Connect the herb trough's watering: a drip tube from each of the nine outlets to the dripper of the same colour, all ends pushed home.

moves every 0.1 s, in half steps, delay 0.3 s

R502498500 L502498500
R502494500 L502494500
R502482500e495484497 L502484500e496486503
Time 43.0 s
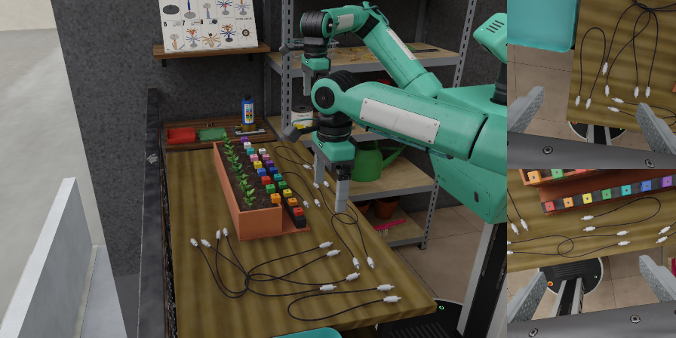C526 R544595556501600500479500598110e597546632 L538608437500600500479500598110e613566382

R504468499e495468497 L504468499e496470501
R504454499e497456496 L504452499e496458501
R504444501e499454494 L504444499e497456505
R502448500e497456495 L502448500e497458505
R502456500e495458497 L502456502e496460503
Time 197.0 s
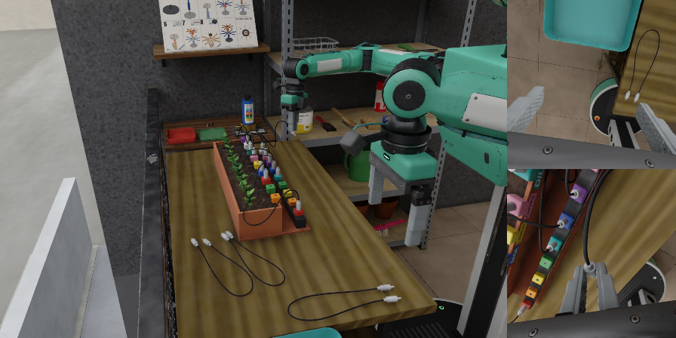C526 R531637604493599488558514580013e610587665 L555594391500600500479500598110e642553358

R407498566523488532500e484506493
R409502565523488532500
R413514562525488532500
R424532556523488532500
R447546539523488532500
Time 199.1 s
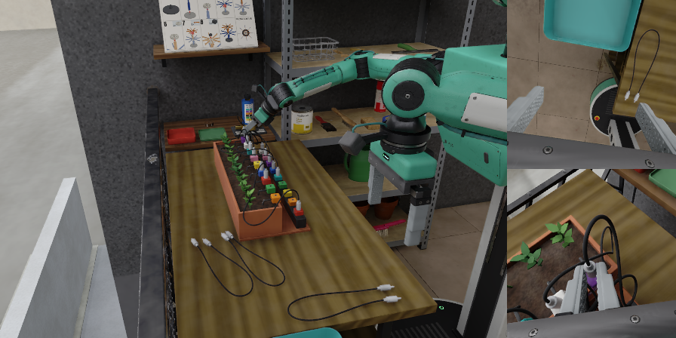C526 R488650633433572520529500596013e607593663 L555594391500600500479500598110e643553358

R502522500
R502538500
R502550502500500498500
R502548502
R502540502
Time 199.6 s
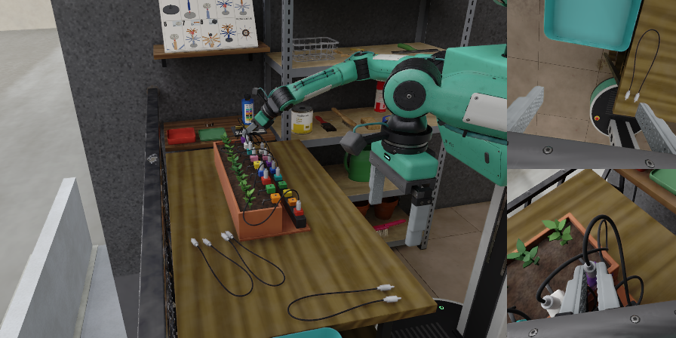C526 R488652633432570521529500596013e607594662 L556594391500600500479500598110e642553358

R502518502
R504498499
R504494499
R504492499
hold
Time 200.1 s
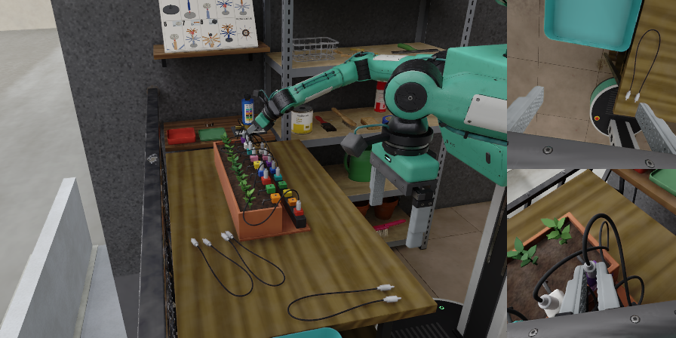C526 R488654633431569521529500596013e607594662 L555594391500600500479500598110e642553358

hold
R504494499500500500517
R504496499
hold
hold
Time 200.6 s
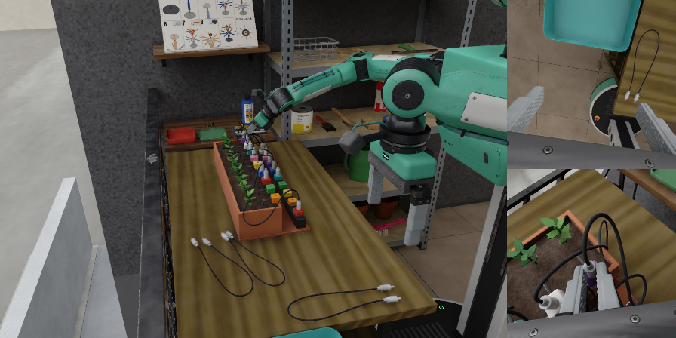C526 R488653633433571520529500596013e607594662 L555594391500600500479500598110e643553358

hold
hold
hold
hold
R519476494499498496500
R536450487500494490500
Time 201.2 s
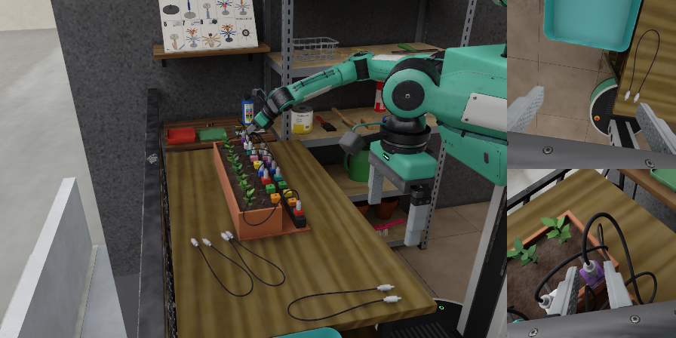C526 R488653633433571520529500596030e607594662 L555594391500600500479500598110e643553358

R541422480499490484500
R535408472500486480500
R529398463499484476500
R524398458499484474500
R522398455499484474500e462492485
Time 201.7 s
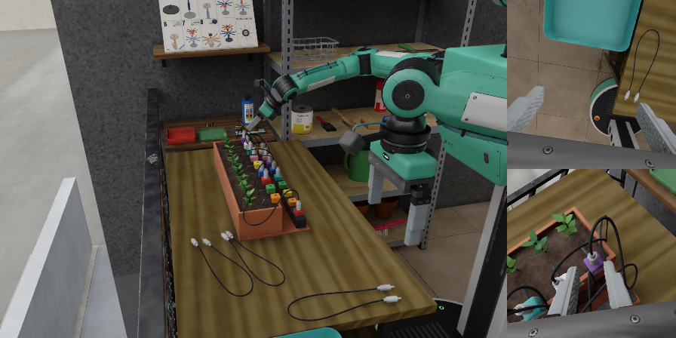C526 R494642631438577517524498597030e610590664 L555594391500600500479500598110e643553358

R524398456499484474500e453494479
R524396456499486476500e446496474
R524400458499486476500
R522404459498488480500
R519414463499490484500
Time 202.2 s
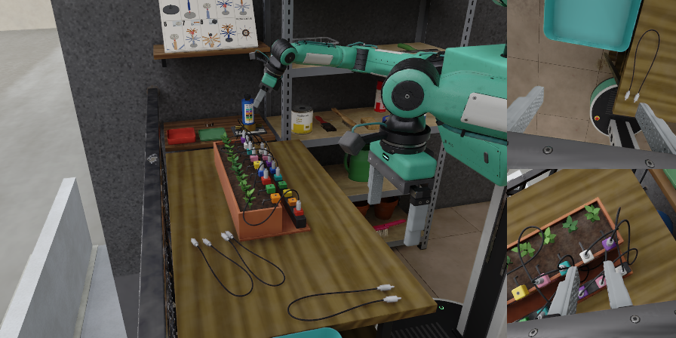C526 R500616620455589509509495599030e605586662 L555594391500600500479500598110e642553358

R515436474500494488500
R511460485500496492500
R507482493
hold
hold
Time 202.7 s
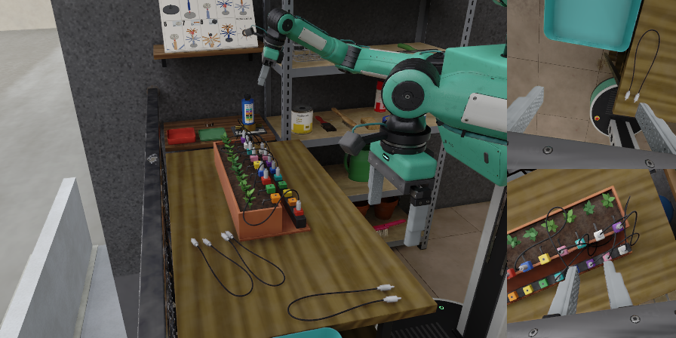C526 R505595611469595504500495600030e592585655 L555594391500600500479500598110e643553358

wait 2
B500500499
B503498490
B508495474
B513491456
B516488444
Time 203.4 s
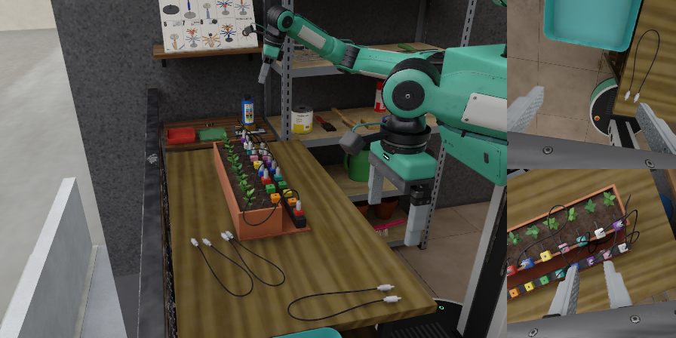C526 R505594611470595505499495600030e591584654 L555594391500600500479500598110e642553358

B519486436
B519486436
B517487440
B513489452
B509493469
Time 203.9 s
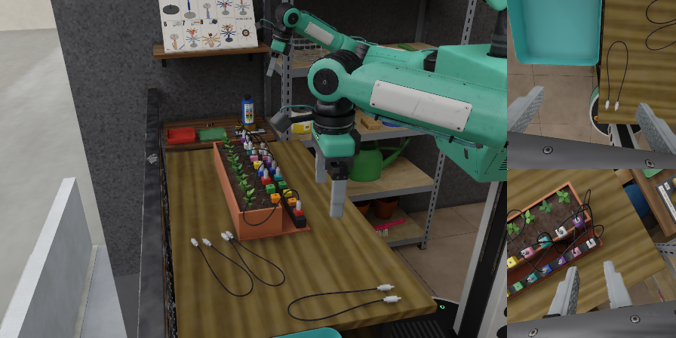C526 R515594641471595509515495599030e607584670 L529594416500600500494500600110e611553370

B504497486
R502494492
hold
hold
hold
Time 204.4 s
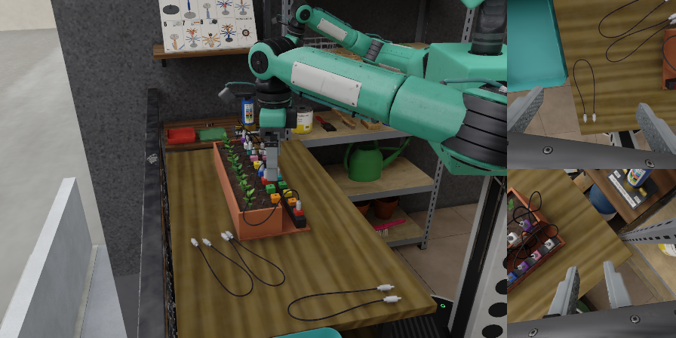C526 R529594668472595513529495595030e624584682 L510593443500600499509501600110e583553384

hold
E510502
E535506
E565512
E586515
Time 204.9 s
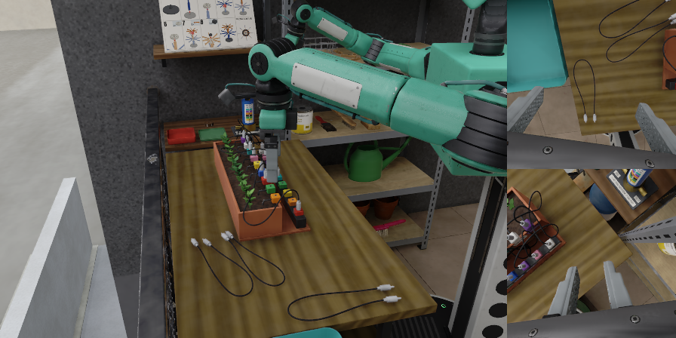C526 R529594667473595513529495595030e624584682 L510594442500600500509500600110e583553384

E586515
E564511
hold
hold
hold
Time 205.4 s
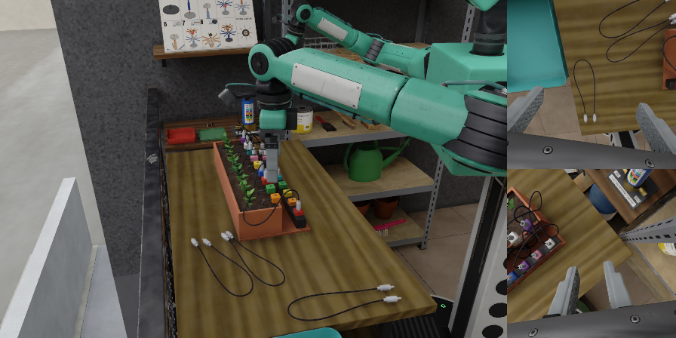C526 R529594667472595513529495595030e624584682 L510594442500600500509500600110e583553384

hold
hold
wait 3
L504498502502498500500
L505500508504494500500
L503500514506490498500
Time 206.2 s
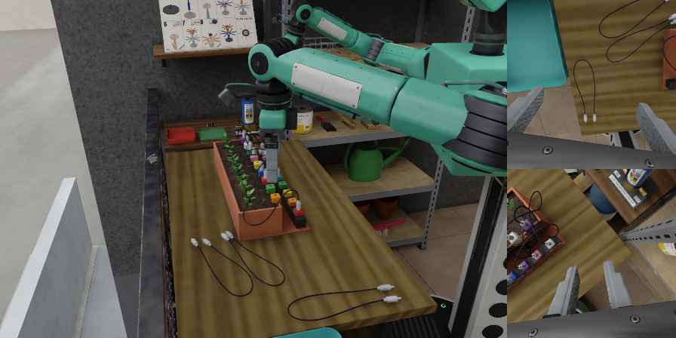C526 R529594667472595513529495595030e624584682 L510594442500600500509500600110e583553384

L504500520510488497500
L504500526512484497500e494494506
L506500530514480495500
L505498538517476493500
L505498544519474493500e490500507
